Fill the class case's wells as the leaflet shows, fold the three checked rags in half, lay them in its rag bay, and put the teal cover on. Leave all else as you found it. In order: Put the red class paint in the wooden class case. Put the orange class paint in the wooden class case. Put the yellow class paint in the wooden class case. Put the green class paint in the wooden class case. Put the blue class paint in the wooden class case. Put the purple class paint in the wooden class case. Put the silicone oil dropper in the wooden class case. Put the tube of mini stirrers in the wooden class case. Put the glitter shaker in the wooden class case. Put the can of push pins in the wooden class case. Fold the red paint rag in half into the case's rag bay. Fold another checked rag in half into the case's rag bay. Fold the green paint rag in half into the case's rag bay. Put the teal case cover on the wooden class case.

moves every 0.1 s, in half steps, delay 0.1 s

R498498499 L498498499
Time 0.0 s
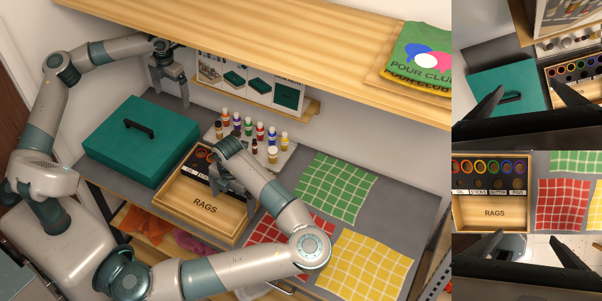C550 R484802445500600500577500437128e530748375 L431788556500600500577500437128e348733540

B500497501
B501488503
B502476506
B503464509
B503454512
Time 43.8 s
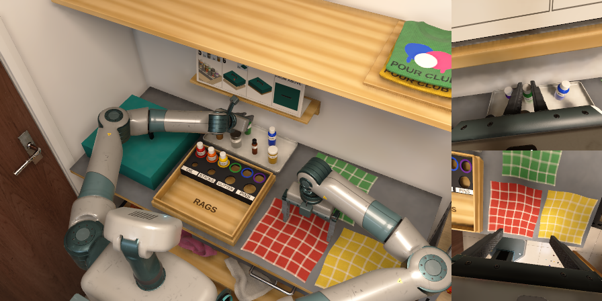C550 R539801421500600500585500448128e594747358 L500818559541562567585500448022e389760501

L483420472
L483430472
L484446464
L482460454
L482472437e484484498
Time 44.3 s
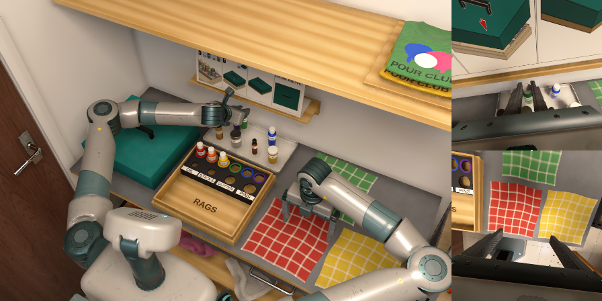C550 R539802421500600500585500448128e594747358 L496804552541562567585500448022e384753501

L480480425e488484497
L480488415e490490498
L480492410e492494499
L481494408e498496499
L482496409e500494500
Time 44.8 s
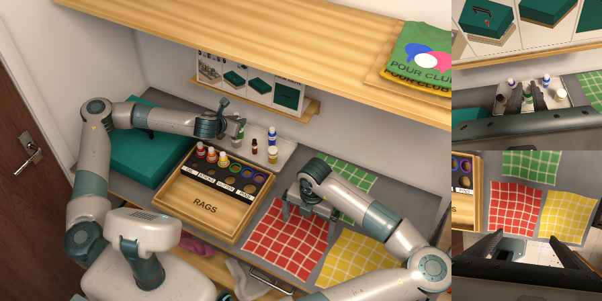C550 R539801421500600500585500448128e594747358 L492801533541562567585500448022e381750500

L484500416e509496499
L485504425e511500500
L485512434e513506501
L484522442e510514502
L486538454e512524503
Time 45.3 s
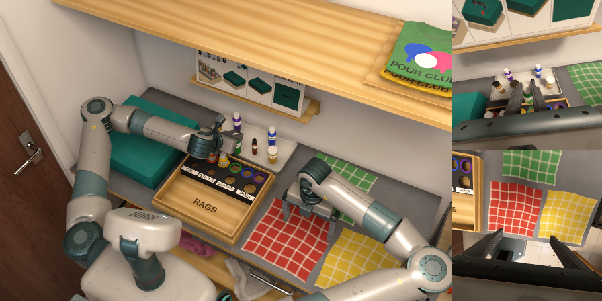C550 R539801421500600500585500448128e594747358 L489803517541562567585500448022e382750500

L487548467e505532504
L489552478e507534503
L492548488e506532502
L496534494
L497524497
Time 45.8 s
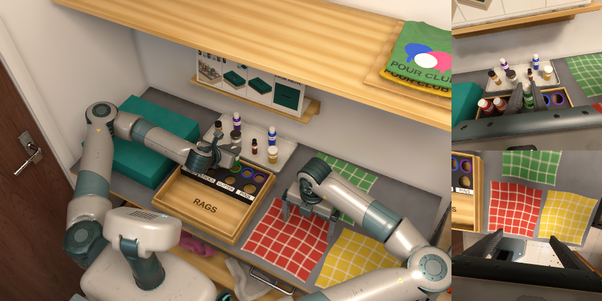C550 R539802421500600500585500448128e594747358 L487814513541562567585500448022e383756501

L499512497
hold
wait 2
L498498499
L498502499
L496508499
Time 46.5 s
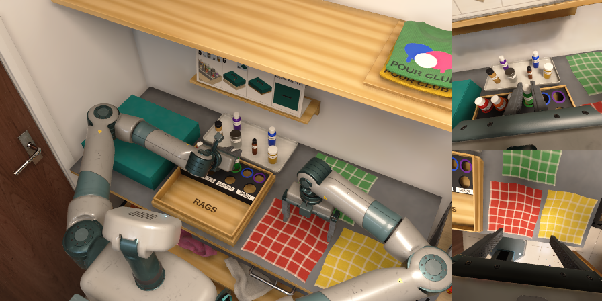C550 R539802421500600500585500448128e594747358 L487816513541562567585500448022e383758501

L496512499
L499512497
L499510497
L499510497
L498512499
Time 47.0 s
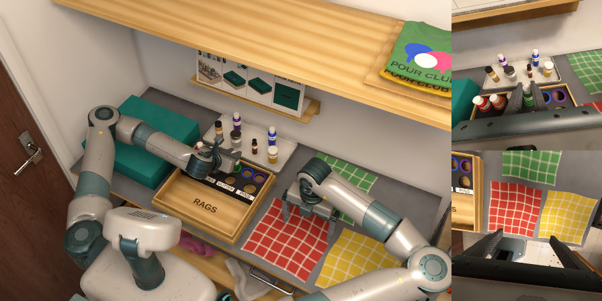C550 R539802421500600500585500448128e594747358 L487819513541562567585500448022e383760501

L498512499
L498512499
L499512497
L499512497
L499510497
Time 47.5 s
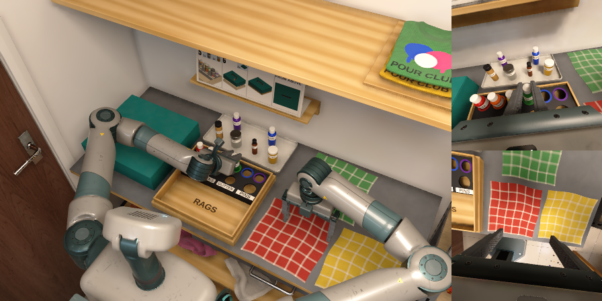C550 R539802421500600500585500448128e594747358 L487822513541562567585500448022e383762501

L499510497
L499512497e506502500
L498512499e504504500
L498512499
L498510499
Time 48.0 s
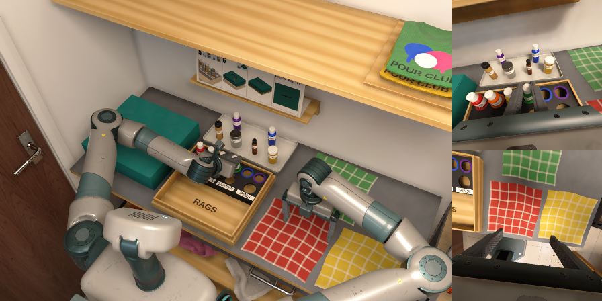C550 R539801421500600500585500448128e594747358 L487825513541562567585500448022e384764501

L499512497
L499512497
L498498499
hold
hold
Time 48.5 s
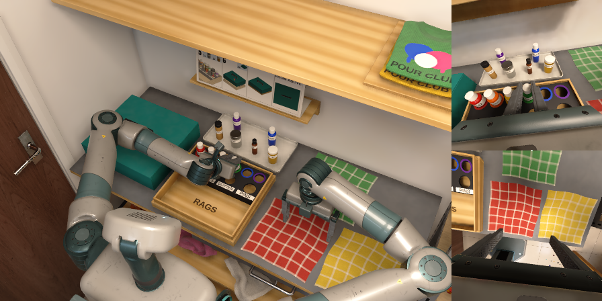C550 R539802421500600500585500448128e594747358 L487826513541562567585500448022e384765501

hold
L499498497
hold
L499498497500500500519
hold
hold
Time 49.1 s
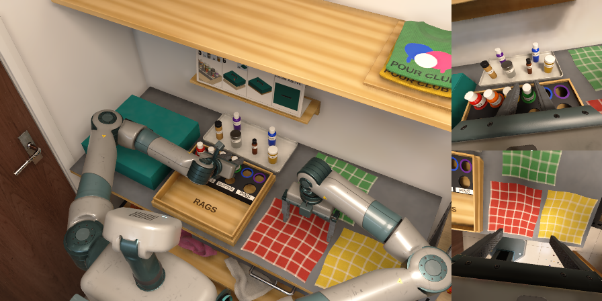C550 R539802421500600500585500448128e594747358 L487826513541562567585500448041e384765501

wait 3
L497488497
L496478494
L495462491
L496452490501498498500
L503448497e502468501
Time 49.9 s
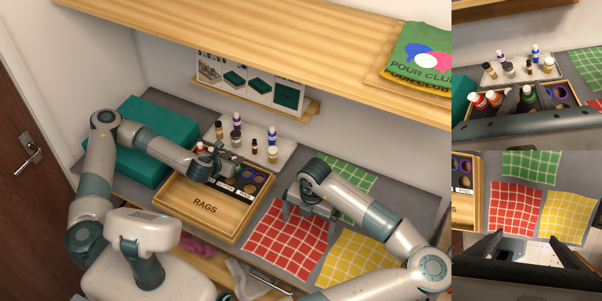C550 R539802421500600500585500448128e594747358 L486822512541562567585500448041e383762501

L515452506
L530468521
L546482531
L558494543
L566498550e552498499
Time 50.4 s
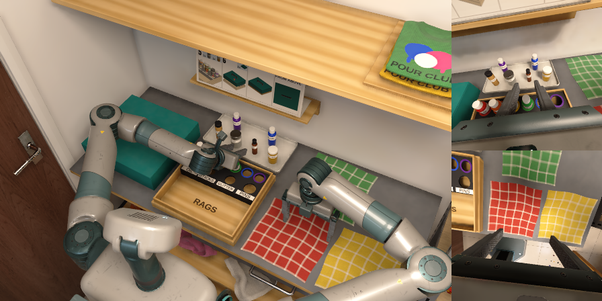C550 R539801421500600500585500448128e594747358 L492814515541562567586500448041e388758501

L569498553e555498498
L571496554e557498497
L569498553e555504496
L567500553e553508495
L559506552e547512495
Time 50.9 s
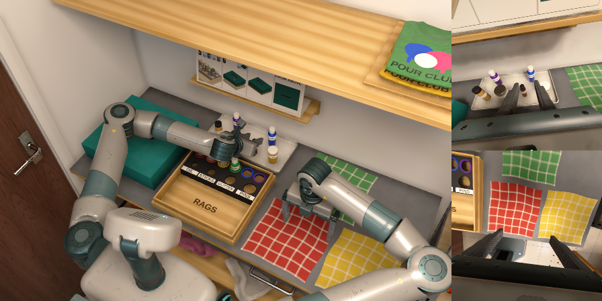C550 R539801421500600500585500448128e594747358 L508814528541562567586500449041e400757500

L553514551e545518494
L544526552e541524495
L536534551e536530495
L527536545e530526495
L523534539
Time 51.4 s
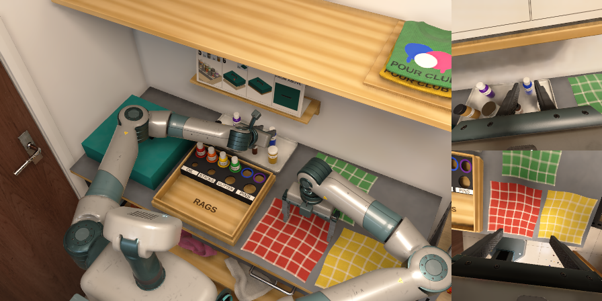C550 R539802421500600500585500448128e594747358 L519820540541562567586500449041e409762499

L519528533
L515524527
L511520522
L509512516
hold
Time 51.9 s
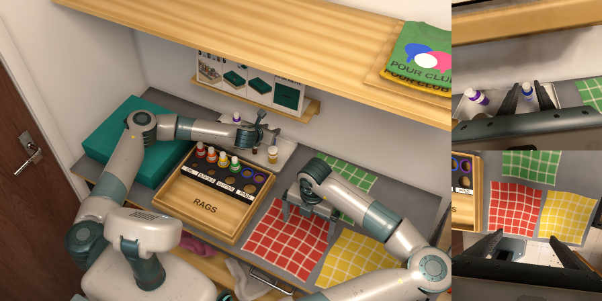C550 R539802421500600500585500448128e594747358 L524826547541562567586500448041e413766498

hold
L498500499
hold
hold
L498498499500500500497
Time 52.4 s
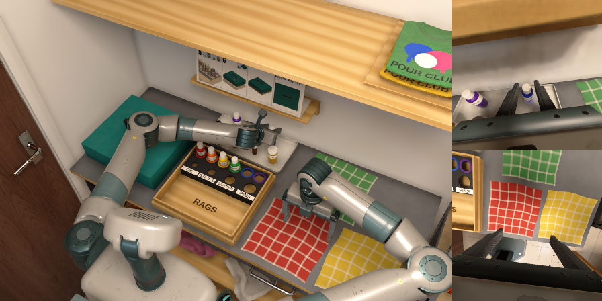C550 R539802421500600500585500448128e594747358 L524827547541562567586500448041e413766498

hold
L497496497500500500497
hold
L498498499500500500497
L498498499
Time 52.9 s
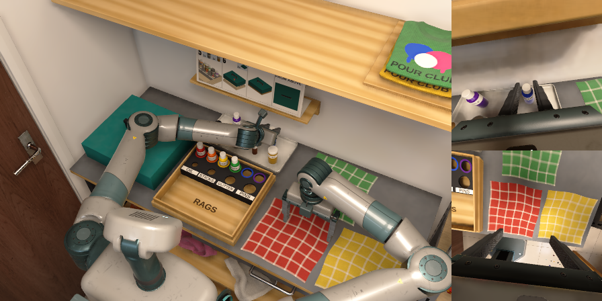C550 R539802421500600500585500448128e594747358 L524827547541562567586500448032e413766498

L498498499500500500497
hold
L498498499500500500497
hold
L498498499500500500497
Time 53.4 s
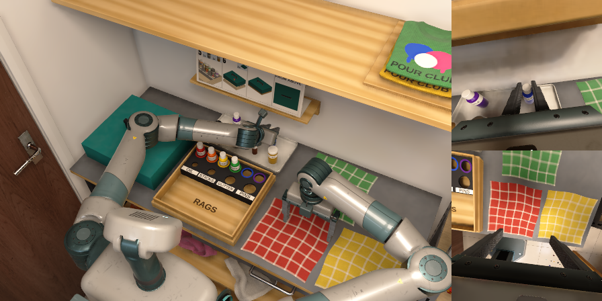C550 R539802421500600500585500448128e594747358 L524827547541562567586500448026e413766498

hold
L496500499500500500497
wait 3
L495490496
L494478493
L491454486
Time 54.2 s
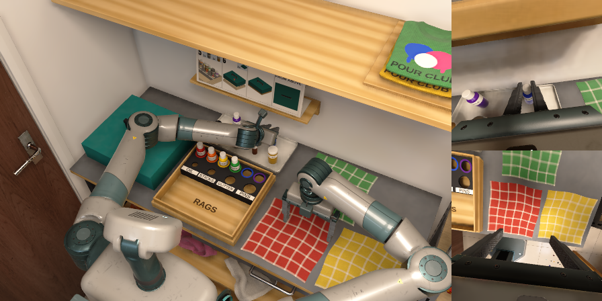C550 R539802421500600500585500448128e594747358 L524826547541562567586500448022e413766498

L487434480e488458502
L483418474
L480416468
L478420468
L478430468
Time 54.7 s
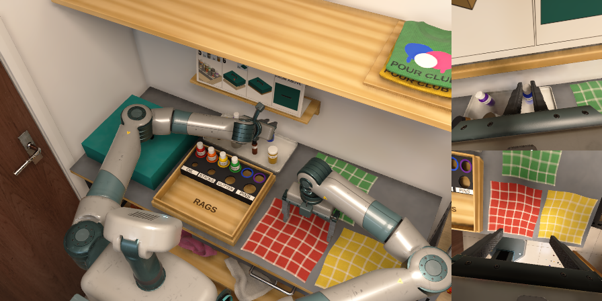C550 R539802421500600500585500448128e594747358 L521811542541562567586500448022e408756499

L475446460e480466501
L468460451e476470501
L456476437e473482502
L450486426e469486503
L448492419
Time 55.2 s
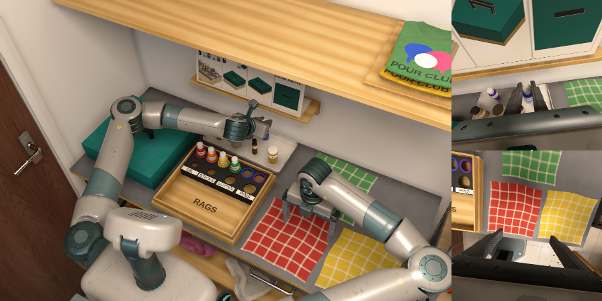C550 R539802421500600500585500448128e594747358 L514802531541562567586500448022e402750499

L446496420
L450498424
L455500430e480498503
L458508438e487498501
L462518444
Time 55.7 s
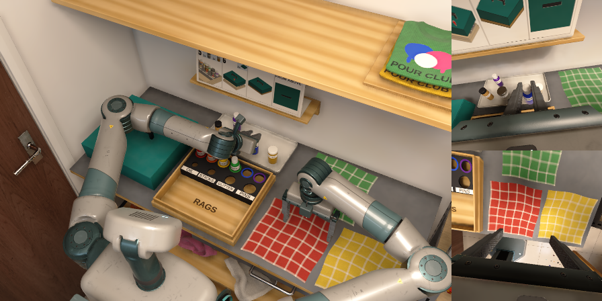C550 R539802421500600500585500448128e594747358 L502801514541561567585500448022e397749500

L469536453
L478548463
L485554477
L491550486
L494540493e501526503
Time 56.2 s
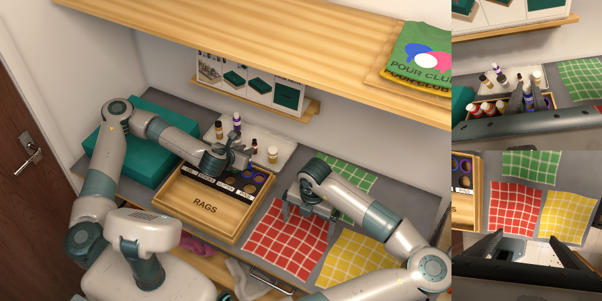C550 R539802421500600500585500448128e594747358 L498811506541562567586500448022e397755501

L497526497e502516501
L499512497e499508502
L499504497e504504500
hold
hold
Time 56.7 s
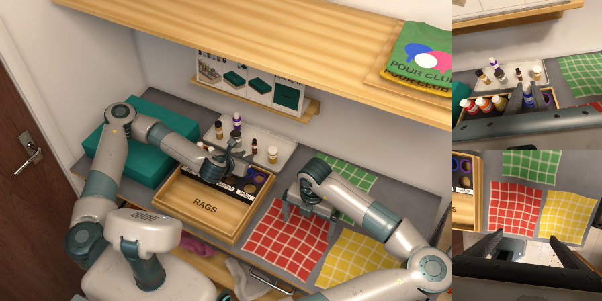C550 R539801421500600500585500448128e594747358 L498815506541562567586500448022e397757501

hold
hold
L498502499
L498506499
L498512499
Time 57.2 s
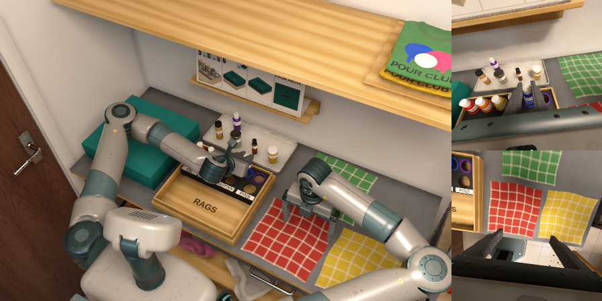C550 R539802421500600500585500448128e594747358 L498816506541562567586500448022e397757501

L499512497
L499512497
L499510497
L498510499
L498512499
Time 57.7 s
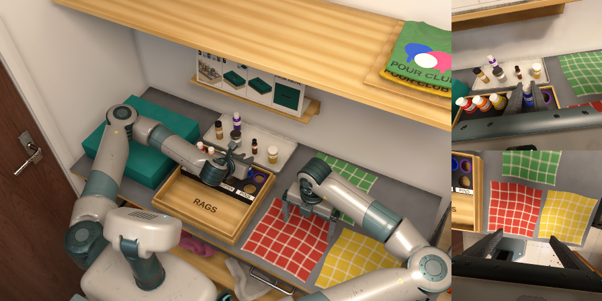C550 R539802421500600500585500448128e594747358 L498819506541562567586500448022e398760501

L498512499
L498512499
L499512497
L499512497
L498510499
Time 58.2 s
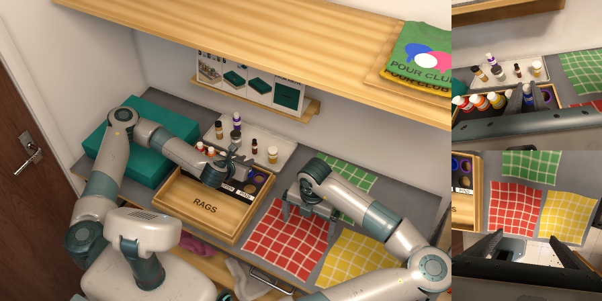C550 R539802421500600500585500448128e594747358 L498822506541562567586500448022e398762501

L498510499
L498512499
L498512499e504504500
L498512499
L498512499
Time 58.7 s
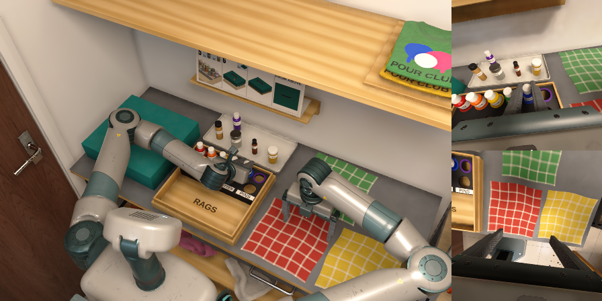C550 R539802421500600500585500448128e594747358 L498826506541562567586500448022e398764501

L496510499
L497510497
L498498499
L498498499
hold
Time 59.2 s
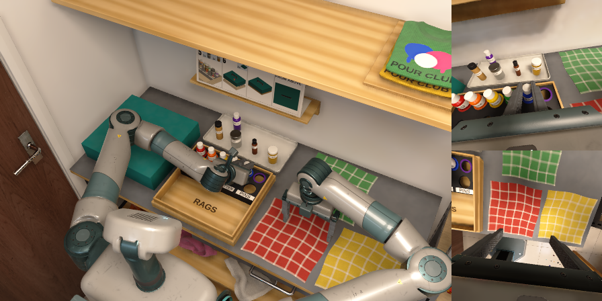C550 R539802421500600500585500448128e594747358 L498826506541562567586500448022e398764501

hold
hold
hold
L496498499500500500519
hold
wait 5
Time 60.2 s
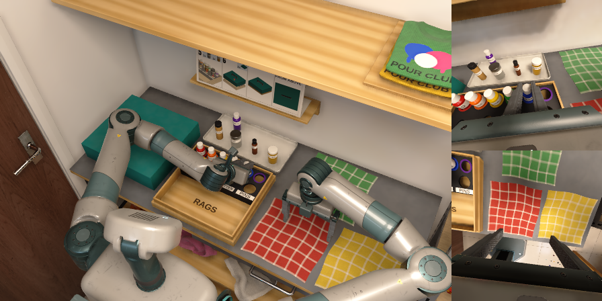C550 R539802421500600500585500448128e594747358 L498826506541562567586500448040e398764501

hold
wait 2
L497488497
L496478494
L493462491
L491452490
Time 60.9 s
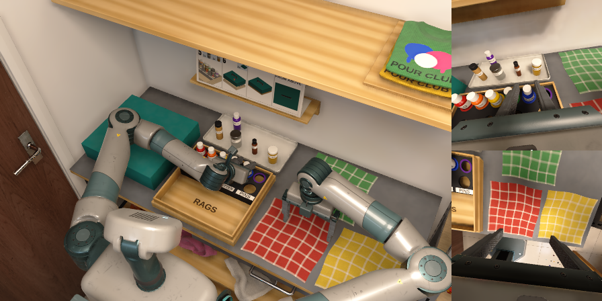C550 R539802421500600500585500448128e594747358 L497823505541562567586500448041e398763501

L488448502e482464502
L484452517e471466502
L480468539e463476500
L478484556e454490501
L477494573e448498501
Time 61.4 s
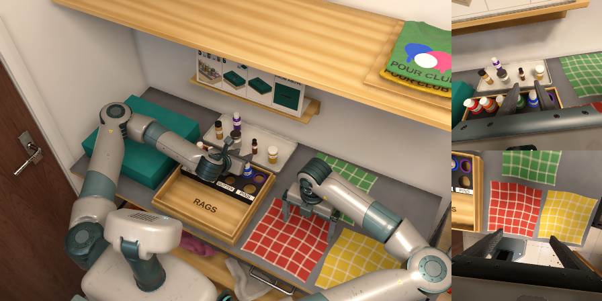C550 R539801421500600500585500448128e594747358 L494815511541562567586500448041e391756501

L474498582e444500499
L473498588e442500499
L473496588e447504498
L473496588e454502497
L472498588e458500496
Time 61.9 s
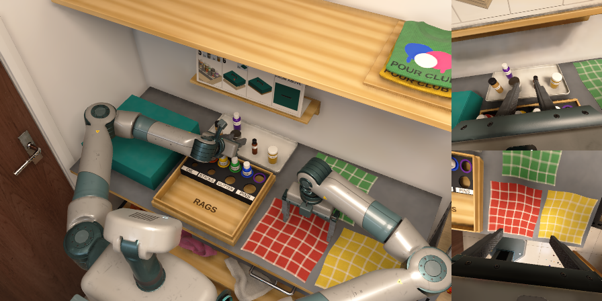C550 R539801421500600500585500448128e594747358 L489814530541562567586500448041e379756500

L472498588
L474498587
L476498581
L479500574
L488506568
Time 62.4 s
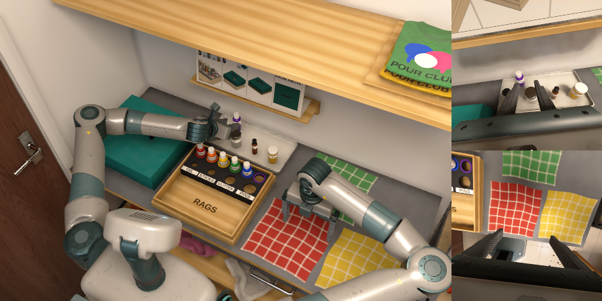C550 R539801421500600500585500448128e594747358 L484815549541562567586500448041e372757500

L496514565e510508502
L509524558e526510504
L521532551
L525534545
L525532540
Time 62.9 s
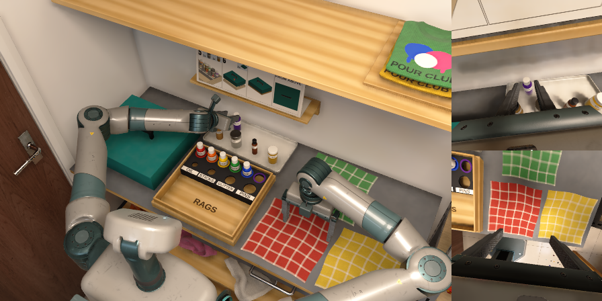C550 R539802421500600500585500448128e594748358 L486821562541562567586500448041e377759500

L521528534
L517526526
L513518520
L509514514
hold
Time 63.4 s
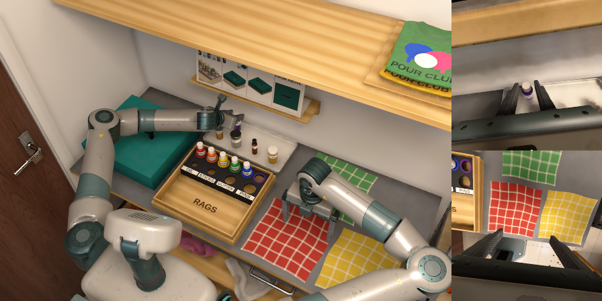C550 R539802421500600500585500448128e594748358 L490826569541562567586500448041e383763501

hold
hold
hold
L498498499500500500497
hold
L499498497500500500497
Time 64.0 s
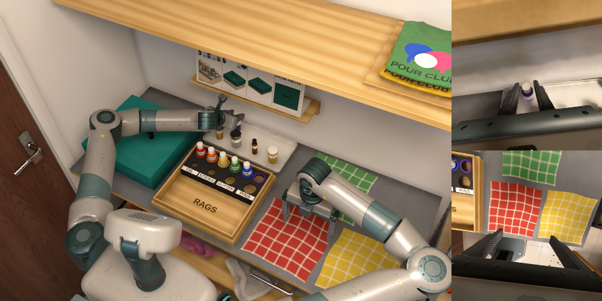C550 R539802421500600500585500448128e594748358 L490827569541562567586500448038e383764501

hold
L499496497501500498497
hold
L498498499500500500497
hold
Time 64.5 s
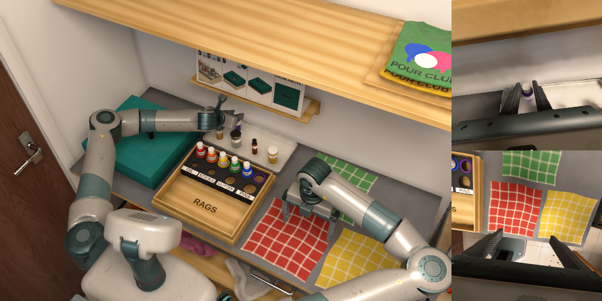C550 R539802421500600500585500448128e594748358 L490827569541562567586499448029e383764501

L499498497502500501497
hold
L499498497500500500497
hold
L498500499500500500497
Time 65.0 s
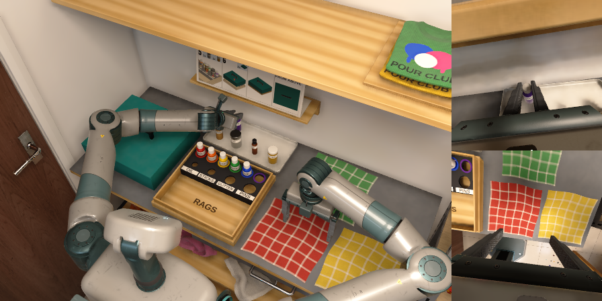C550 R539801421500600500585500448128e594748358 L490826569541561568586500448023e383764501

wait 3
L497492497
L494480493
L491458486e492470499
L488438480
L485424473
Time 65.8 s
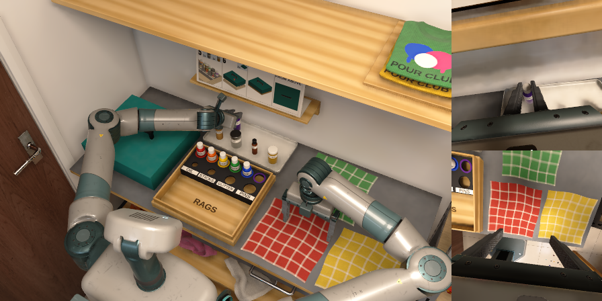C550 R539802422500600500585500448128e594747358 L489822568541561568586500448022e380760501

L484420470
L482422469
L486432471
L493446463e489468496
L503460456
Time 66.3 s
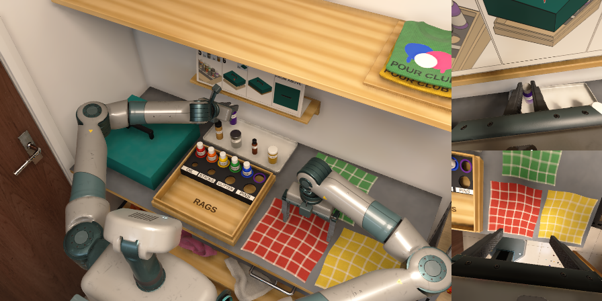C550 R539801421500600500585500448128e594748358 L486806562541561568586500448022e375752500

L513470441
L522480429
L530486419
L534490415e538488502
L536492411
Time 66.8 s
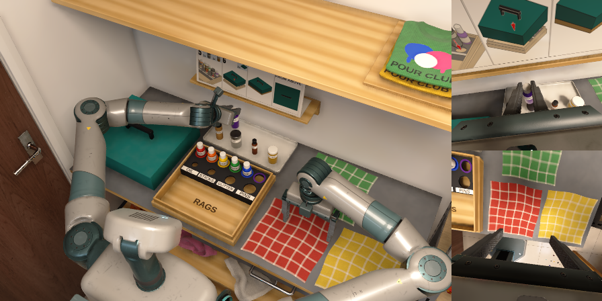C550 R539802421500600500585500448128e594747358 L490801548541561568586500448022e379749500

L538494410
L538498410
L538498410e560494500
L537498412e561490498
L539498412e564490497
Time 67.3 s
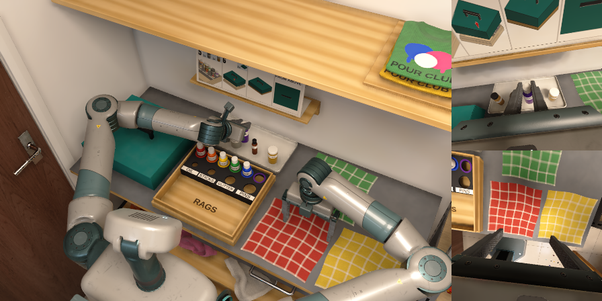C550 R539802421500600500585500448128e594747358 L498801528541561568586500448022e390746500

L538500414e566494496
L535498417
L532500425
L527502431
L520512439
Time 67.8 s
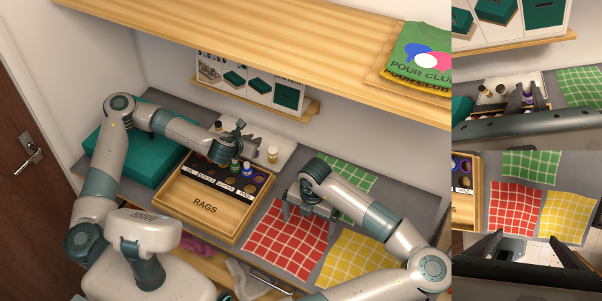C550 R539802421500600500585500448128e594747358 L507801510541561568586500448022e404745498

L513524445
L502540458e531522497
L495550470e519530501
L492552482e509534504
L494548489e505536504
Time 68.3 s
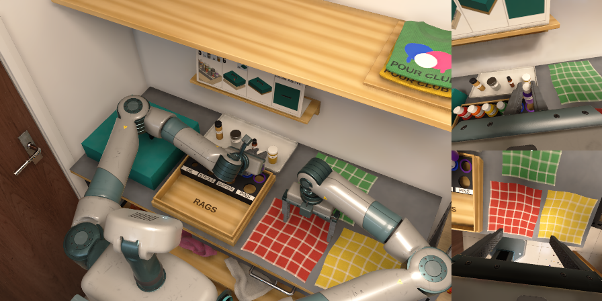C550 R539801421500600500585500448128e594747358 L509810500541561568586500448022e411750498

L496536494e506526500
L497526497
hold
hold
hold
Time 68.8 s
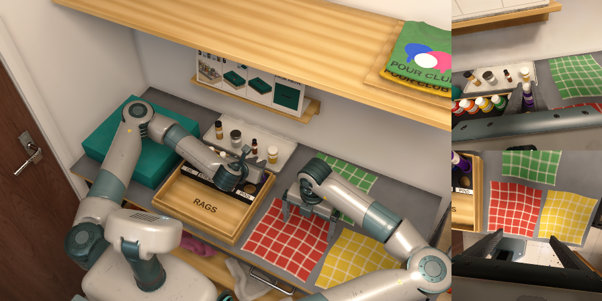C550 R539801421500600500585500448128e594748358 L509816499541561568586500448022e412754498

hold
L498504499
L497508501
L497512501
L498512499
L496512499
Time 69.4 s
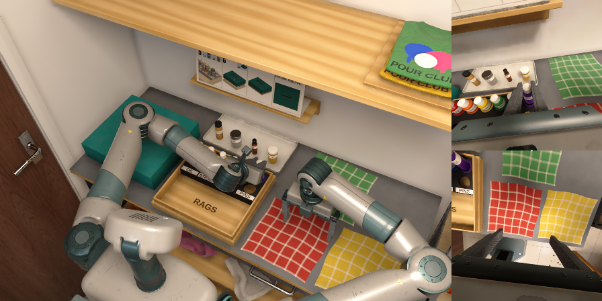C550 R539802421500600500585500448128e594748358 L509818499541561568586500448022e412756498

L497512497
L498512499
L498512499
L498510499
L498510499
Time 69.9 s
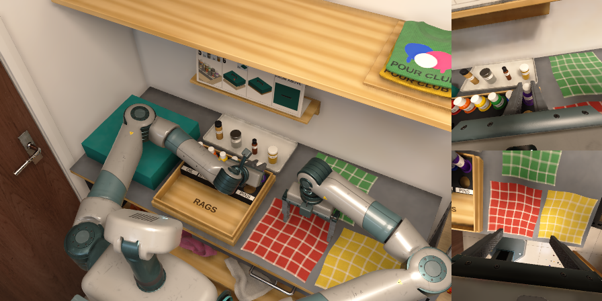C550 R539802421500600500585500448128e594748358 L509821499541561568586500448022e412758498

L498512499
L498512499
L498512499
L499512497e502506501
L496512499e499504502
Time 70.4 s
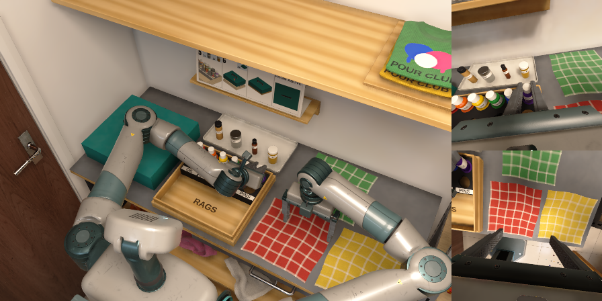C550 R539802421500600500585500448128e594748358 L509824499541561568586500448022e412760498

L496512499
L496512499
L498514499
L498498499
hold
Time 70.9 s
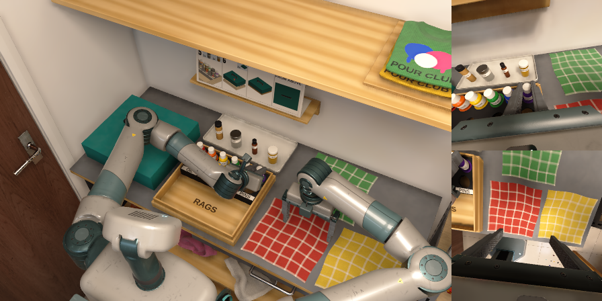C550 R539802421500600500585500448128e594747358 L508826499541561568586500448022e413761498

hold
hold
hold
hold
L498498499500500500519
hold
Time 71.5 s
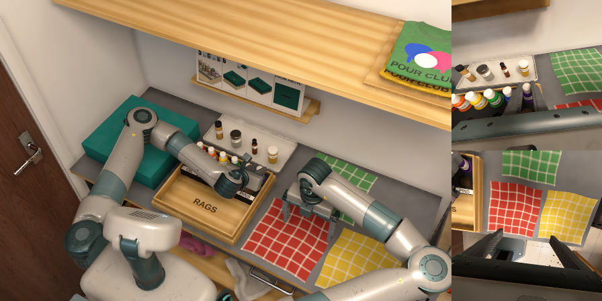C550 R539802421500600500585500448128e594747358 L509826499541561568586500448024e413761498

hold
hold
hold
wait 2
L497488497
L494478493
